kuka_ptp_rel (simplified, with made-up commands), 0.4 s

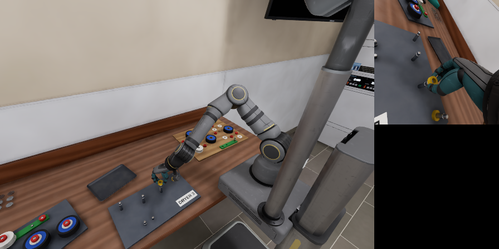R joints -9 49 61 113 76 -44 -87, 320 401 908, 1 -1 -100, 77 63 0, 17, tips 13 25 104, 18 55 105, 3 54 104. Torso joints 585. Base. Camera -183 633 1540, 69 -51 -51, -58 -81 3

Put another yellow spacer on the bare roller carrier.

PTP_REL {A1 -0.93, A2 1.28, A3 -1.40, A4 -0.01, A5 -2.33, A6 0.11, A7 1.85}
GRIP(2.2)
